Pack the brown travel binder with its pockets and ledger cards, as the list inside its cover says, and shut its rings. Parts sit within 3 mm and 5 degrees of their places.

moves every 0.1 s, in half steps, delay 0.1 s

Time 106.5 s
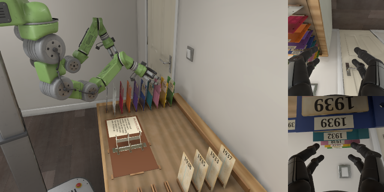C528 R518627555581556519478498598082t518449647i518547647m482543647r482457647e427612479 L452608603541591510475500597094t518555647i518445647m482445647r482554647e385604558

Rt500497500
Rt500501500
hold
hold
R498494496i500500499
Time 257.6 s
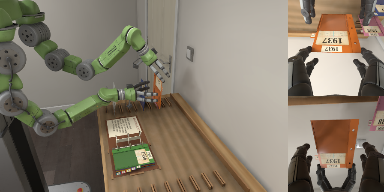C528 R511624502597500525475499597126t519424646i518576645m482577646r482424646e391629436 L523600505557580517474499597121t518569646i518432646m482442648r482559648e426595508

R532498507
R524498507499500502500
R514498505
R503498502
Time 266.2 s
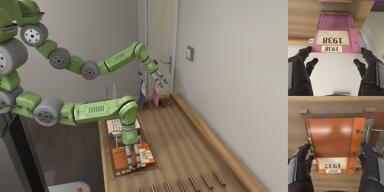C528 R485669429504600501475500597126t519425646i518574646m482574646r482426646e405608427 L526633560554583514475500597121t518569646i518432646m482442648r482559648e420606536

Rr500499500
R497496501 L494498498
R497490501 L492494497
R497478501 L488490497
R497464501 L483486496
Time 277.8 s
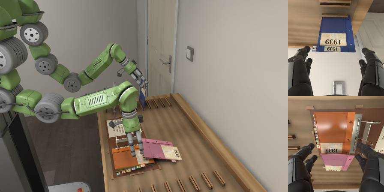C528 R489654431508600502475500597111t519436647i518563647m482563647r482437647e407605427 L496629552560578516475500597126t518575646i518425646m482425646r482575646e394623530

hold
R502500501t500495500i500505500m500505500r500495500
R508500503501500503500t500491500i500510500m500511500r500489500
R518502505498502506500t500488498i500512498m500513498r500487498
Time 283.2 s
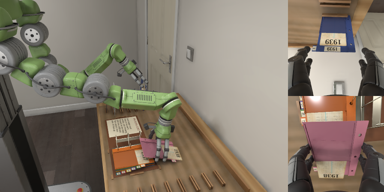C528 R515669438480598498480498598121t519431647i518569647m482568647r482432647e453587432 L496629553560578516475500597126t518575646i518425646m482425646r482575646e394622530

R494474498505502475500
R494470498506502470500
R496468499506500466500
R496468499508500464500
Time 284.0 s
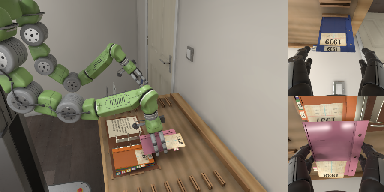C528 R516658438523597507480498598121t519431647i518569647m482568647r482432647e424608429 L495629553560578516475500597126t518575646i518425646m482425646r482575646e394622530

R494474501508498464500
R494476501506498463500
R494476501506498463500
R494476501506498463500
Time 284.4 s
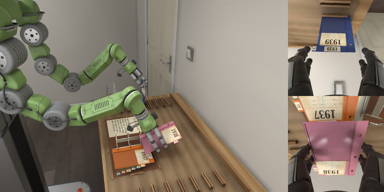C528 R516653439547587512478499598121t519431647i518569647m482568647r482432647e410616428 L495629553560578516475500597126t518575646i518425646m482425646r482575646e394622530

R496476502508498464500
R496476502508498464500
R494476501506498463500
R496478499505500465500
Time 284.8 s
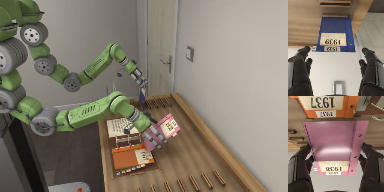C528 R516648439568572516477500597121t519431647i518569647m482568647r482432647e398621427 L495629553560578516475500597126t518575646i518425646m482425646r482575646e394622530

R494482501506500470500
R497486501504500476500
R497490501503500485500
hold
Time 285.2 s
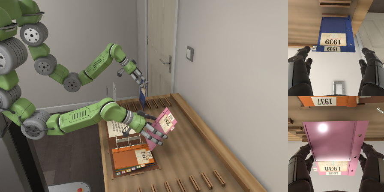C528 R515643439582555519477502597121t519431647i518569647m482568647r482432647e389625426 L495629553560578516475500597126t518575646i518425646m482425646r482575646e394622530

hold
R498498499501500498500
hold
hold
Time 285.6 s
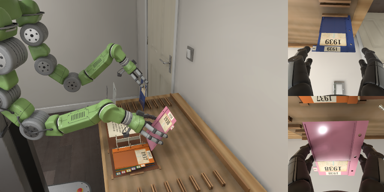C528 R516643439583552519477502597121t519431647i518569647m482568647r482432647e388625426 L496629553560578516475500597126t518575646i518425646m482425646r482575646e394622530

hold
hold
R499500502
R502502501
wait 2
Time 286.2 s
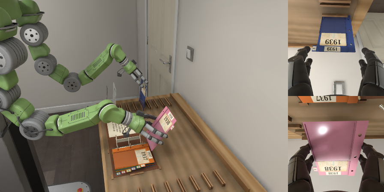C528 R516643439583552519477501597121t519431647i518569647m482568647r482432647e388625426 L495629553560578516475500597126t518575646i518425646m482425646r482575646e394622530

R497498501
hold
R494498498499498502500
R488500497498498506500
R480502494495500514500
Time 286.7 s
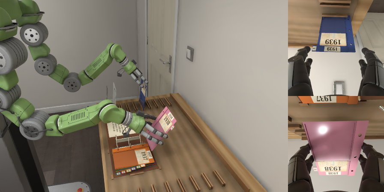C528 R515643439583553520476502597121t519431647i518569647m482568647r482432647e388625426 L495629553560578516475500597126t518575646i518425646m482425646r482575646e394622530

R471506490494500523500
R463510487493500532500
R457510485491500535500
R454512483490500537500
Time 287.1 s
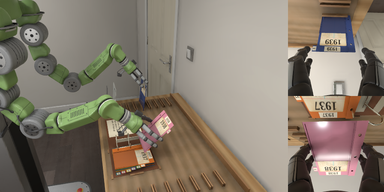C528 R509645437572567517476502597121t519431647i518569647m482568647r482432647e389623426 L495629553560578516475500597126t518575646i518425646m482425646r482575646e394622530

R452512485491500538500
R454512483491500538500
R454514483490498539500
R454514483490498539500
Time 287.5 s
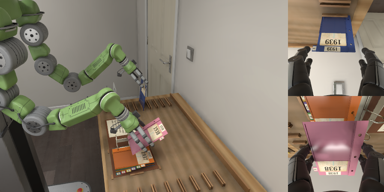C528 R499648433552584512475502597121t519431647i518569647m482568647r482432647e392620426 L495629553560578516475500597126t518575646i518425646m482425646r482575646e394622530

R455512484490500539500
R455516484491500538500
R459520486491500535500
R465528488492500529500
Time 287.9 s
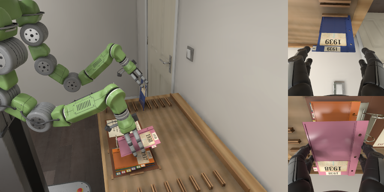C528 R489652430528596506474501597121t519431647i518569647m482568647r482432647e397615426 L496629553560578516475500597126t518575646i518425646m482425646r482575646e394622530

R473538494494500523500
R481540496496500517500
R488530499498500511500
R493516500
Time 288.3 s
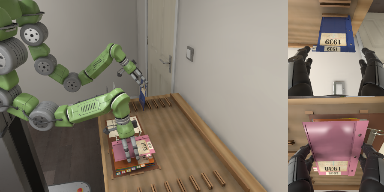C528 R484660428513599502474501597121t519431647i518569647m482568647r482432647e400614426 L495629553560578516475500597126t518575646i518425646m482425646r482575646e394622530

R494506501
hold
hold
Rt500505501r500514503
R498500499 L500502500t500502499i500498499m500498499r500502499
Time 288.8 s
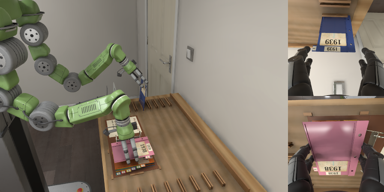C528 R483661429512599502474501597121t519431647i518569647m482568647r482432647e400614426 L495629553560578516475500597126t518575646i518425646m482425646r482575646e394622530

R500502500502500501500 L500508500
R500504500 L502516501
R500508500502500501500 L506526502
R498512499 L512530503
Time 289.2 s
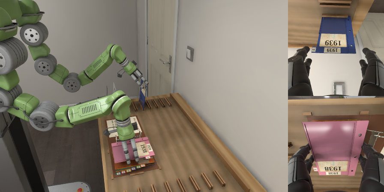C528 R484662429512599503474500597121t519431647i518569647m482568647r482432647e400614426 L496631553560578516475500597126t518577645i518424645m482423645r482576645e394623530

R498516499502498501500 L517532504
R498518499 L517530504
R498520499 L515526506499500497500
R498518499 L512518503
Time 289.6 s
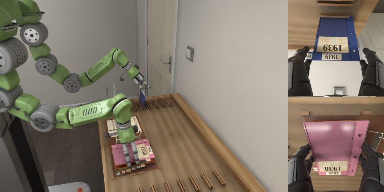C528 R484666428511599504473499596121t519431647i518569647m482568647r482432647e401615426 L499637553560578516475500597126t518577645i518423645m482423645r482577645e394624530

R497514501 L508512503
R497506501
L500500500
L498500499
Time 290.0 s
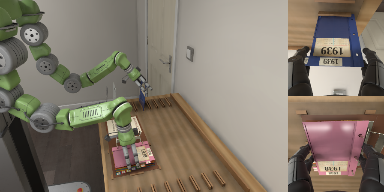C528 R484669428511599504473499596121t519431647i518569647m482568647r482432647e400616426 L502641554561578516475500597126t518577645i518423645m482423645r482577645e394624530

hold
hold
Rt500503501i500495502m500495502r500507502 Lt500490502i500504502m500507502r500494502
Rt500499500i500500501m500500501r500500501 Lt500485502i500509502m500512502r500489502
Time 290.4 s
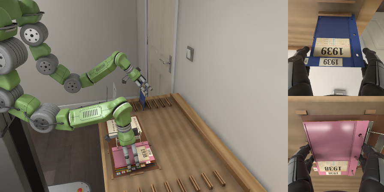C528 R484669428511599504473499596122t519431647i518569647m482568647r482432647e400616426 L502641554561577516475500597126t518576645i518423645m482423645r482577645e394624530

Ri500501500m500501500r500499500 Li500510501m500511501r500489501
Rt500498500i500501500m500501500r500499500 Lt500498500i500511500m500505500r500495500
Rt500498500i500502500m500502500r500499500 Lt500505501i500500501m500504500r500496500
Rt500497500i500503500m500502500r500498500 Lt500501501i500505502m500502500r500498500
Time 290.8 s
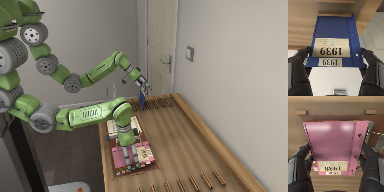C528 R484669428511599504473499596126t519429647i518571647m482571647r482430647e400616426 L502641554561577516475500597121t518568646i518431645m482435647r482565647e394624530

Rt500496499i500504499m500504499r500496499 Lt500496502i500507503m500505501r500495501
Rr500496499 Lt500496501i500509502
Lt500495501i500509502m500504501r500496501
hold
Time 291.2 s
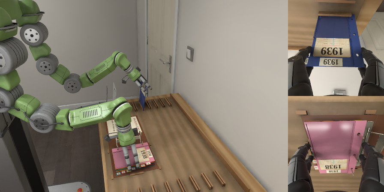C528 R484669428511599504473499596126t519425646i518575646m482574646r482426646e400616426 L502641554561577516475500597122t518569647i518432646m482439648r482561648e394624530

R498494499 L496496499i500507501
R498486499 L494494498
R497468501 L491490499
R497446501 L487488498
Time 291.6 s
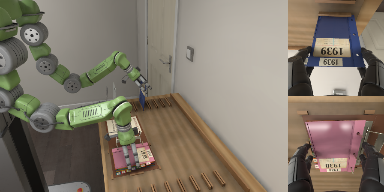C528 R484667428511599504474499596126t519425646i518575646m482575646r482425646e400616426 L501640554561578516475500597122t518569647i518431646m482441648r482559648e394624530

R498430503 L485486497
R497422505 L488490497
R497428505e514474500 L492492497
R497446505e513482502
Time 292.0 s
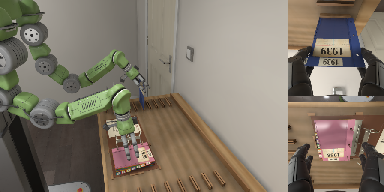C528 R484653429511599504474499596126t519425646i518575646m482575646r482425646e401611426 L499638553561577516475500597122t518569647i518431646m482441648r482559648e393624530

R499468504
R499486502
hold
L497498501
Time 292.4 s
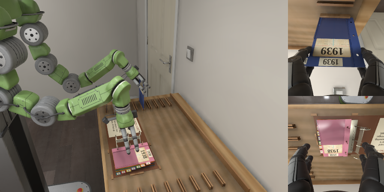C528 R484647430511599504473499596126t519425646i518575646m482575646r482425646e403608426 L499638553561577516475500597122t518569647i518431646m482441648r482559648e393624530

hold
Rt500496498i500504498m500504498r500496498 L497496501
L497492501
L499484497
L501478491
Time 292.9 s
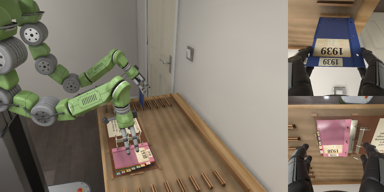C528 R483647430511599504473499596126t519421644i518578644m482578645r482422644e403608426 L499637553561577516475500597122t518569647i518431646m482441648r482559648e393624530

R502498504501502498500 L503472478
R508494513503502492500 L506468466
R519490525504500483500 L512466450501500498500
R532486539505500475500 L517462436
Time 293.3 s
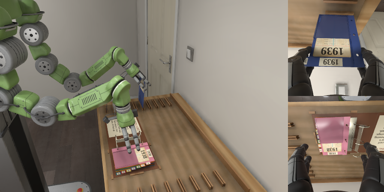C528 R485646431514599505474499597126t519421644i518579644m482578644r482421644e403608426 L500631548561577516475500597121t518569647i518431646m482441648r482559648e395622529

R543480554507500468500 L520462421504502498500
R549478560509500465500 L524466408
R551478564510500463500 L528466403502500497500
R554478563510502461500 L531462405502500497500
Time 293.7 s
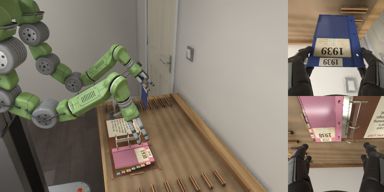C528 R495643443536593510474499597126t519421644i518579644m482579644r482421644e402612428 L505624531562576517475498597121t518569647i518431646m482441648r482559648e401619523

R553478565511502459500 L535456413
R548478564510500461500 L539450422501502498500
R538476565510500461500 L538448437
R524476567513500460500 L538450448
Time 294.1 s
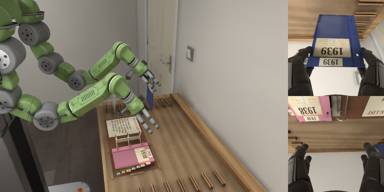C528 R507638456559579516475500597126t519421644i518579644m482579644r482421644e400617430 L514615513564575519475497597121t518569647i518431646m482441648r482559648e409612514

R510478567513500460500 L533454462
R500478568512502462500 L527458475501500498500
R491478569512502462500 L520464485
R489478570513500460500 L512476489
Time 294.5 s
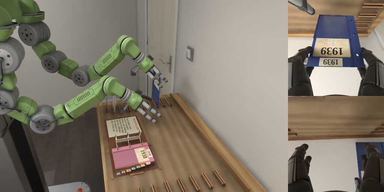C528 R510633470578559520476499597126t519421644i518579644m482579644r482421644e394621431 L521606506564575519475496597121t518569647i518431646m482441648r482559648e418604509

R490478568513500460500 L506486495
R491478566512500462500
R491478569512500462500
R491478569513500460500
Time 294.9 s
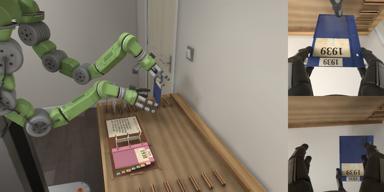C528 R509628484591534524476498597126t519421644i518579644m482579644r482421644e388625431 L522604505564575519475496597121t518569647i518431646m482441648r482559648e420601508

R491480566512500462500
R492482562509500465500
R494482552508500471500
R495486535505500479500
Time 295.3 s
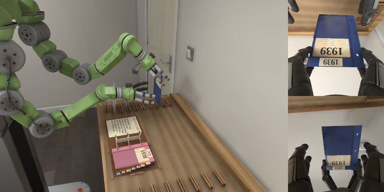C528 R508623498596508525475497597126t519421644i518579644m482579644r482421644e388629433 L522604505564574519475497597121t518569647i518431646m482441648r482559648e420601508

R496492519503500488500
R498496506502500494500
R497496501
hold
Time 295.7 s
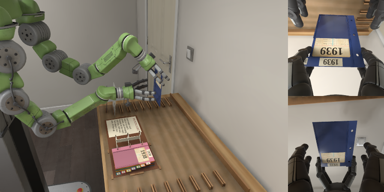C528 R508622502597500525475497597126t519421644i518579644m482579644r482421644e389630435 L522604505564574519475497597121t518569647i518431646m482441648r482559648e420601508

hold
hold
R503498502t500503502i500497502m500497502r500503502 L497498501498500499500
R511498502
R521498505499500502500 L496498502496500499500t500496501i500509502
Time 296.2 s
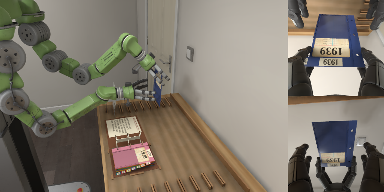C528 R508621502597500525475496597126t519422645i518578645m482578645r482422645e389630435 L522604505564574519475497597121t518569647i518431646m482441648r482559648e420601508

R530500506495500504500m500499500
R533496508i500499500
R532498507496500502500
R524496507498500503500
